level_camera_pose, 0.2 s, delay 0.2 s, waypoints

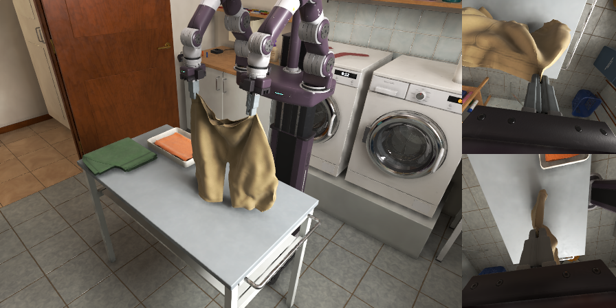R -141 479 1197, 0 100 0, 66 0 75, 3. L 79 452 991, -9 99 -10, 75 0 -66, 3. Base. Camera 1727, 1 54 84, 100 -2 0
R465620549500600500566500575003 L520613498491599490575500434003 B500500500

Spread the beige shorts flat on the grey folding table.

R465610549500600500566500575000 L520604498491599490575500434005
